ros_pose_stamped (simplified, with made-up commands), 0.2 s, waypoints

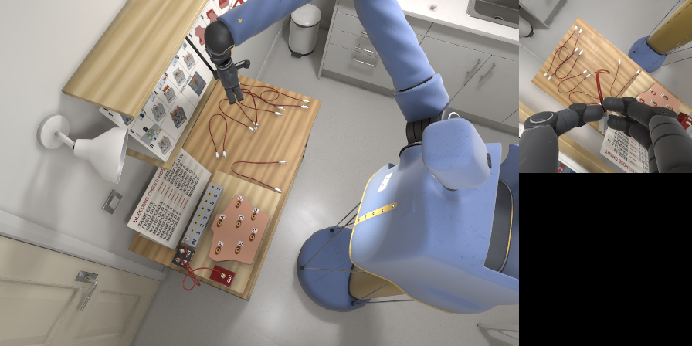R 763 -245 1354, -12 -8 -99, -57 82 0, 1, tips 0 -14 158, 15 5 159, -15 13 161. Base. Camera 389 439 2438, 14 -35 -93, -93 -37 0
pose: {position: {x: 0.7628, y: -0.2452, z: 1.3535}, orientation: {x: 0.297, y: -0.952, z: 0.021, w: 0.071}}
gripper: {position: 0.0012}
thumb: {thumb_x: 0.0000, thumb_y: -0.0143, thumb_z: 0.1576}
index: {index_x: 0.0152, index_y: 0.0055, index_z: 0.1588}
middle: {middle_x: -0.0152, middle_y: 0.0132, middle_z: 0.1607}
base: {forward: 0.0000, left: 0.0000, turn_left: 0.000}

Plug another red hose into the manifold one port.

pose: {position: {x: 0.7630, y: -0.2453, z: 1.3535}, orientation: {x: 0.297, y: -0.952, z: 0.021, w: 0.071}}
gripper: {position: 0.0008}
thumb: {thumb_x: 0.0000, thumb_y: -0.0037, thumb_z: 0.1515}
index: {index_x: 0.0152, index_y: -0.0001, index_z: 0.1554}
middle: {middle_x: -0.0152, middle_y: 0.0031, middle_z: 0.1549}
base: {forward: 0.0000, left: 0.0003, turn_left: 0.000}
